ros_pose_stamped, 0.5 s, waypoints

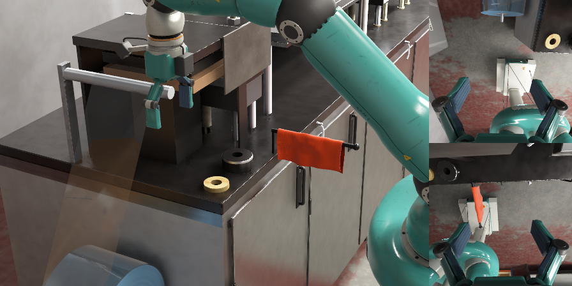R 524 -308 301, 0 0 -100, 0 -100 0, 96. L 566 220 260, 0 0 -100, 0 -100 0, 96. Camera -138 1223 783, 47 -77 -43, -86 -51 -4
right_pose: {position: {x: 0.5236, y: -0.3076, z: 0.3006}, orientation: {x: -1.000, y: 0.000, z: 0.000, w: 0.000}}
right_gripper: {position: 0.0960}
left_pose: {position: {x: 0.5662, y: 0.2199, z: 0.2597}, orientation: {x: 1.000, y: 0.000, z: 0.000, w: 0.000}}
left_gripper: {position: 0.0960}

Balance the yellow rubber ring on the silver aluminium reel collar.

left_pose: {position: {x: 0.5661, y: 0.1975, z: 0.2435}, orientation: {x: 1.000, y: 0.000, z: 0.000, w: 0.000}}
left_gripper: {position: 0.0780}
